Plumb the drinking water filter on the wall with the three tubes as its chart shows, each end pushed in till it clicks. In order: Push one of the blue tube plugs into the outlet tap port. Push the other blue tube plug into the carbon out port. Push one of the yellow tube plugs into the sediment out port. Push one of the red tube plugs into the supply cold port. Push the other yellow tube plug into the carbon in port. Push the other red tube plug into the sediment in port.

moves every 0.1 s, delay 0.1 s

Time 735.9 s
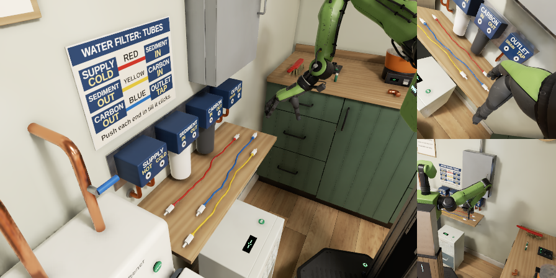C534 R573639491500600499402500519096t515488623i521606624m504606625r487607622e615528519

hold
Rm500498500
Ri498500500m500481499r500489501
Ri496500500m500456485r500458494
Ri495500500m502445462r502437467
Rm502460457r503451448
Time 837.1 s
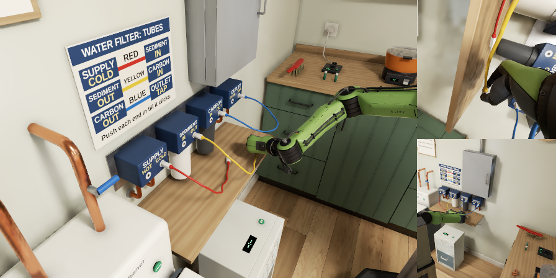C534 R546662479512534593401515508002t515535624i516559625m507545563r490544556e622613468

R488486480506490483500
R488486481506490483500
R487486481506490483500
R487486482506489483500
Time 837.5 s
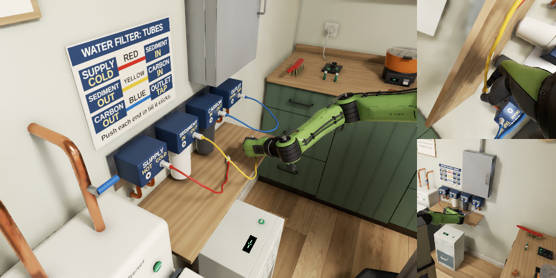C534 R541656471505524597407538496002t515535624i516559625m507545563r490544556e620618464

R487486483506490483500
R488485485506490483500
R487484486507489483500
R487484487507489483500
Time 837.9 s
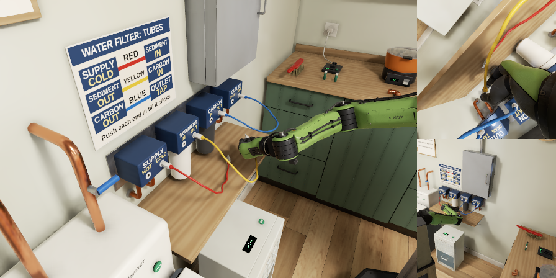C534 R535650464495515599421559487002t515535624i516559625m507545563r490544556e616623458

R487484488507489483500
R487483489507489482500
R487482490507489482500
R486482491507489482500
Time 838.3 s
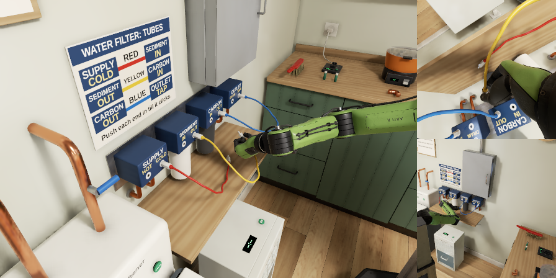C534 R529642459483508598440578483002t515535624i516559625m507545563r490544556e611626451

R486482493507489482500
R487482494507488482500
R487482496507488482500
R487483497506488482500
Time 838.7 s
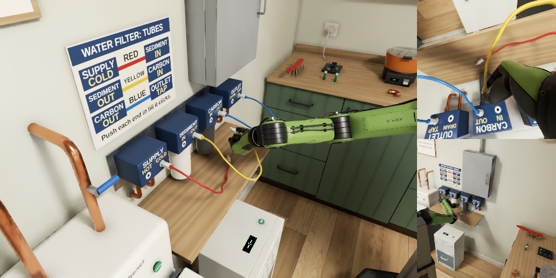C534 R522634457467505594469594484002t515535624i516559625m507545563r490544556e605625445

R487485499506488483500
R486488501505489485500
R486491503504491488500
R485493505502493492500
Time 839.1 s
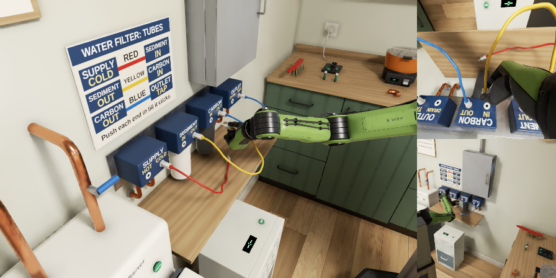C534 R516630457456507589488598487002t515535624i516559625m507545563r490544556e601623440

R486496506500496496500
R491498504
R496499501500499500500
Rt504516494
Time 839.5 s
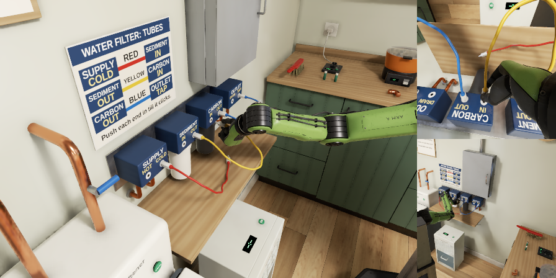C534 R512629458452508587492599486002t515535624i516559625m507545563r490544556e598622438

hold
hold
hold
hold
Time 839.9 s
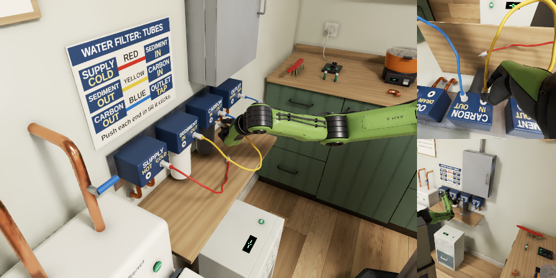C534 R512629458452508587492599486002t516535624i516559625m507545563r490544556e599622438

hold
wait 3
R499499502501499498500t502519493i503480492
R497499504501497496500t504531486i506469484m500499501r500499501
R496499505502497495500t505536481i507464479
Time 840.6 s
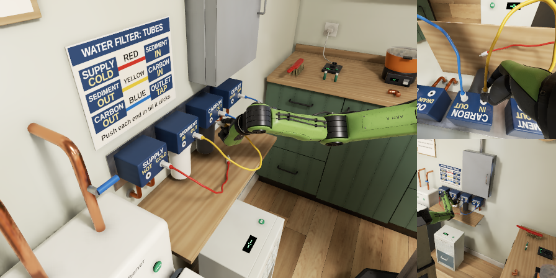C534 R512629459451508587495599487002t516535624i516559625m507545563r490543556e598621438

R496499504502497495500t505536481
Rt505536481i508464479m500500499r500500499
hold
R500500500
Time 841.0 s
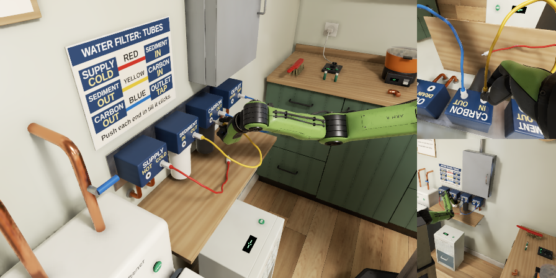C534 R510629460449509585500599489001t516536624i516559625m507545562r490543556e597621438

hold
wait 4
R499499500500499499500
R498499501
R497499502
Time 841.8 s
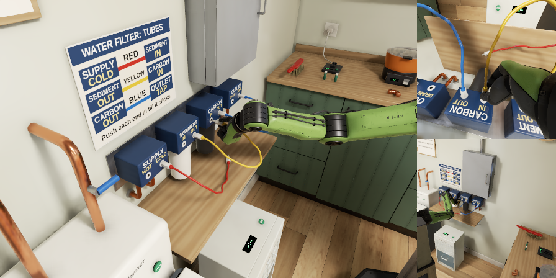C534 R510628461448510585501599489001t516536624i516559625m507545562r490543556e597620437

R497499502
R497499502499500501500
R496500502
R496500503499500501500
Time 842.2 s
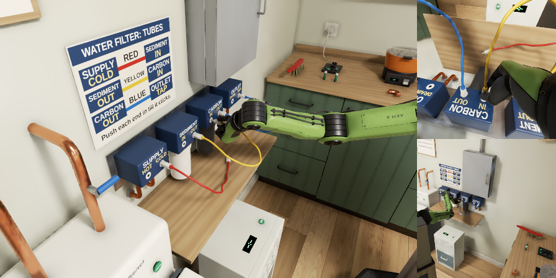C534 R508628462448510585500599488001t516536624i516559625m507545562r490543556e597620437

R495499502t504535481i508463478
R495499503499500501500
R494500503
R494500504499500500500
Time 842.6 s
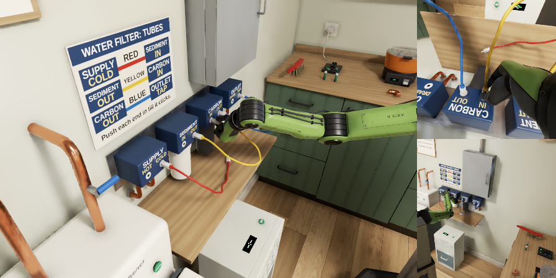C534 R507628462448511585499599487000t516537623i516559625m507545562r490543556e596619436

R494500504499500501500
R493499505499500501500
R492500506499500501500t503534482
R490500507499499501500
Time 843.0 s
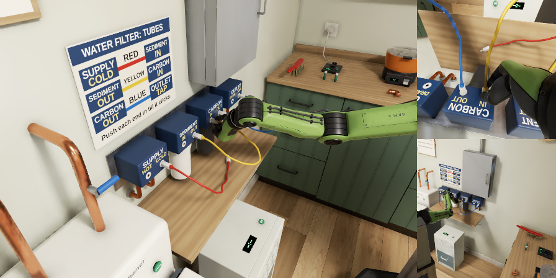C534 R506628463448512585498599485000t517537623i516560625m507545562r490543556e595618435

R489500507499499501500
R490499507498500501500
R489499507499500502500t503535481i507463479
R489500508499499502500
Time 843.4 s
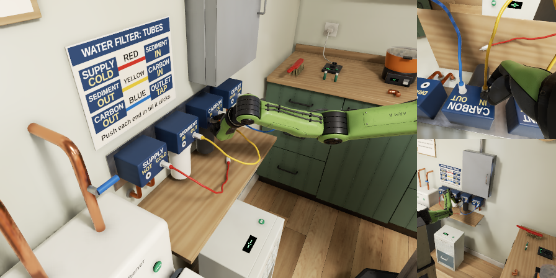C534 R504628463448514585498598483000t519539622i516561625m507545562r490543556e594617434

R490501508
R495501506501499500500
R499502503502499500500
R503502501503500500500
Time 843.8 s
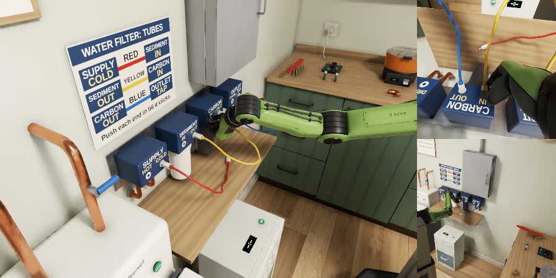C534 R504628464448513584498599484000t520539623i516561625m507545562r490543556e594617434

R506502498503500499500
R506502498
hold
hold
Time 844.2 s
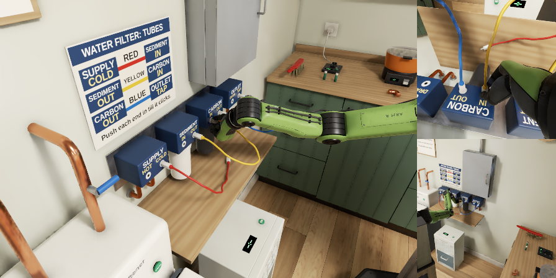C534 R505628464447511584498599486000t518538623i515561625m507544562r490543556e595618436

hold
R501498499500500500500
hold
R502499499
hold
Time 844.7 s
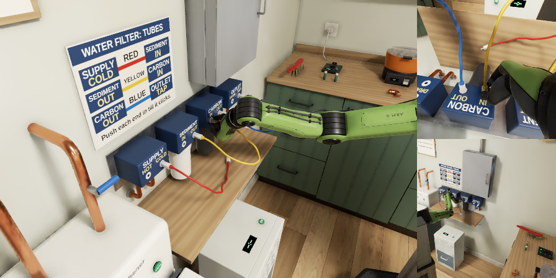C534 R505628464447511584498599486000t518539623i515561626m507544562r490543556e595618436

R501499500500500500500
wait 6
Rt504534482
hold
R501500499t502522491i505475490
R503501498t500504499i501495499
R504501498500501499500t500499500i500501500
Rt500498499i500502499
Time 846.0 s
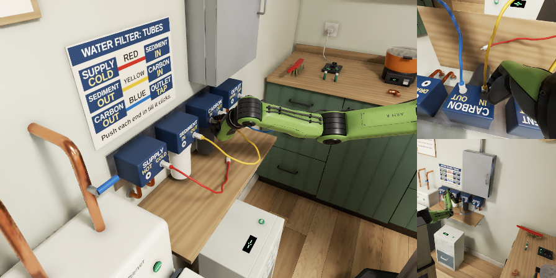C534 R506628463448511585499599486003t518536624i515563626m507544562r490543556e595618436

Rt501498499i500504500
R501500499t500494500i500506500m500500502r500499502
Rt498489501i500507500r500499505
Ri500504500m500498507r500499506
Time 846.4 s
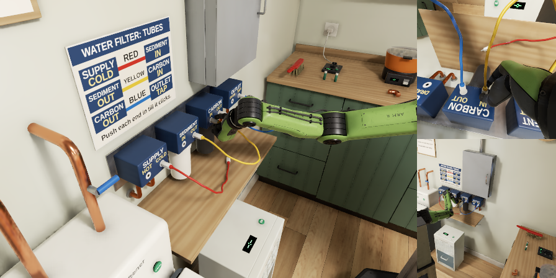C534 R506628463448511585499599486012t518530624i515569626m507544564r490542558e595618436

Rt498494501m500498508r500499506
Rm500499507r500499505
Rt499499500m499501505r500499504
Rt499500500m500500502
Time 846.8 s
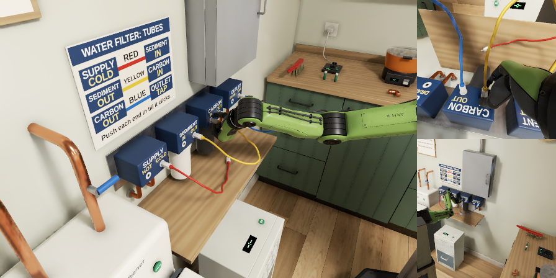C534 R506628463448511585499599486018t516524624i515570626m506543573r490540565e595618436

R500500499m500501502
hold
R499499495499499501500
R497496486498498501500
R497490478497497501500
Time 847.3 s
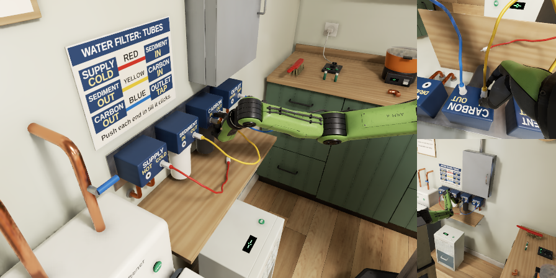C534 R506628462447512584498599485018t515524624i515570626m507544574r490540566e595618435

R498479475497496501500
R502468479497498503500
R510460488496504507500
R516463497495510512500
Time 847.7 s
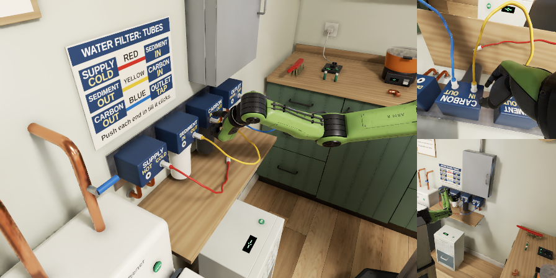C534 R505618453444514582496598481018t515524624i515570626m507544574r490540566e593616432

R518475504494515517500
R518489508493519520500
R518496512493520522500
R519498514494520522500
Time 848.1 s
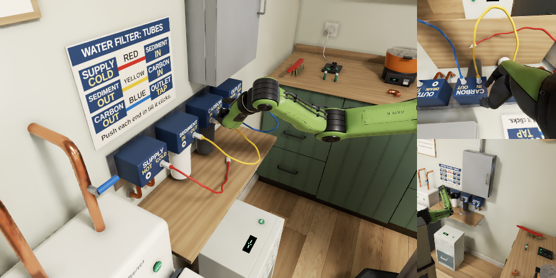C534 R513609455461510591467591476018t515524624i515570626m507544574r490540566e595615439

R519499515494520522500
R519500515494520522500
R519501514494520523500
R519501515494520523500
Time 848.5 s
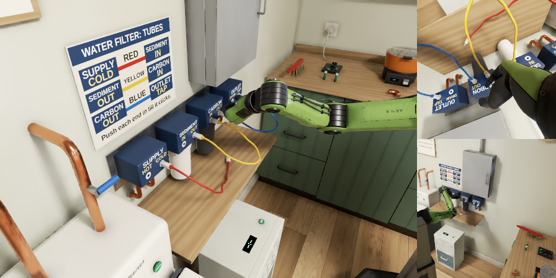C534 R522609461485510598435574483018t515524624i515570626m507544574r490540566e601614448

R518501515495519523500
R517501515495519522500
R516501513496517520500
R514500511497515518500
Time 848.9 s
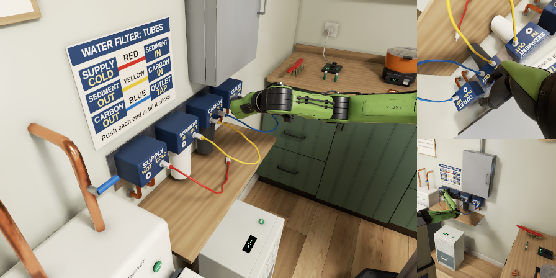C534 R530610467508516598413548499018t515524624i515570626m507544574r490540566e605609456

R512500509497513515500
R509500507498510511500
hold
hold
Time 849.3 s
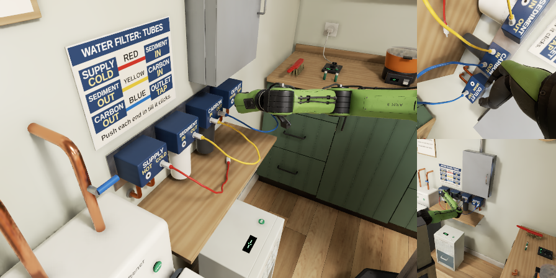C534 R535610471520522596406531512018t515524624i515570626m507544574r490540566e607607459

hold
B502500503
B512500516
B525501534
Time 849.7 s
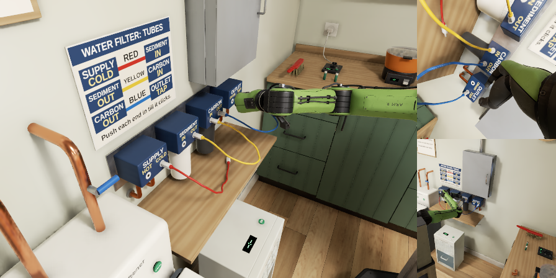C534 R533610468518523596406531511018t515524624i515570626m507544574r490540566e604607457

R497501496 B536502548
B537502550
R499500497500500500500 B531501539
B516500521
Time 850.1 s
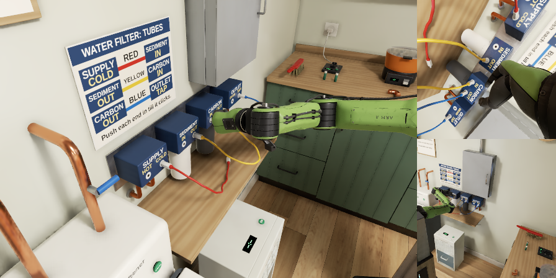C534 R510611434506522597405532498018t515524624i515570626m507544574r490540566e584607435

hold
R504498505
R501499503500500500500
hold
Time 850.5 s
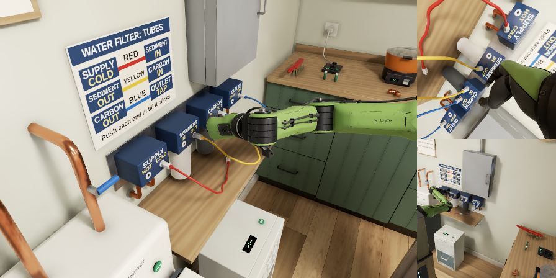C534 R509610434505522597405531498018t515524624i515570626m507544574r490540566e582607433

hold
hold
hold
R505507494499500501500
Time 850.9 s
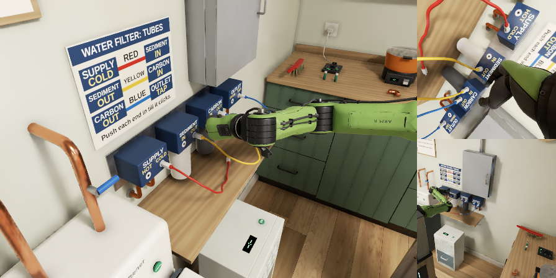C534 R509610433505522597405531498018t515524624i515570626m507544574r490540566e582607433

R509515486498499502500
R514522479497498502500
R518526475495498503500
R523534471493497503500
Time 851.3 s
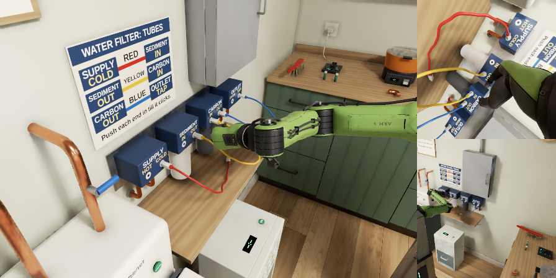C534 R514619426502527596404528494018t515524624i515570626m507544574r490540566e584611433

R526539470492496504500
R529546474492497504500
R529549484492499503500
R524552501495501503500
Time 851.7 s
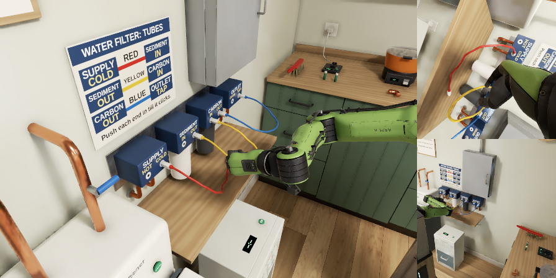C534 R525637416496537593403522487018t515524624i515570626m507544574r490540566e590619435

R517553519498502503500
R508550534501503503500
R502544544502503503500
R497539549503503503500
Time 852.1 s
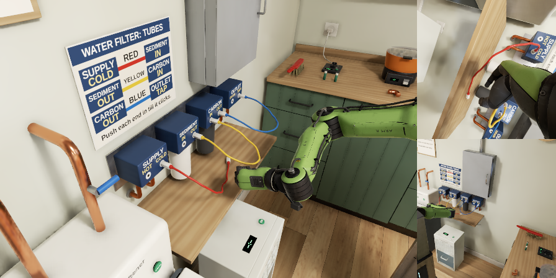C534 R530659431498536593402517491018t515524624i515570626m507544574r490540566e596616443

R494534551502503503500
R487524551501504505500
R481512549500505508500
R477501542498506510500
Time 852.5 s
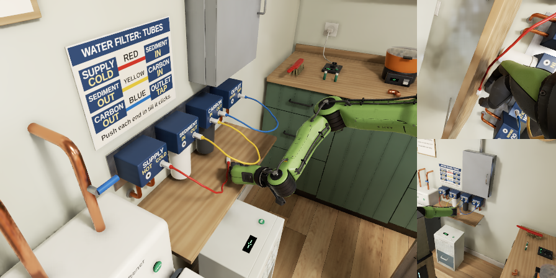C534 R524668452501534594400509498018t515524624i515570626m507544574r490540566e598611447

R478495534497506511500
R481495525497505509500
R487498518497503506500
R493501509498502503500
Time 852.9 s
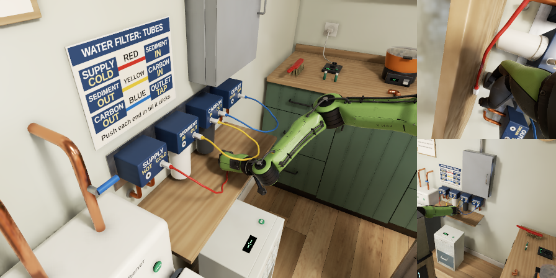C534 R518667461503538592400499504018t515524624i515570626m507544574r490540566e596609447

hold
R500500500
hold
hold
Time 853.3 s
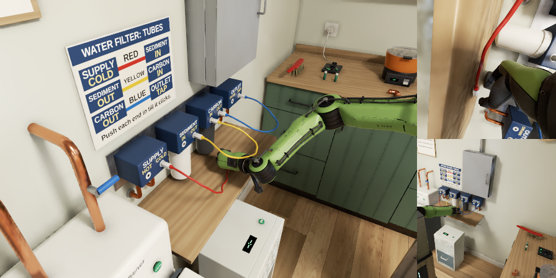C534 R517667462504539592400498505018t515524624i515570626m507544574r490540566e596610446

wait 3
R500506499498500499500
R500512499496500499500
R500514500496499499500
R500511500497499499500
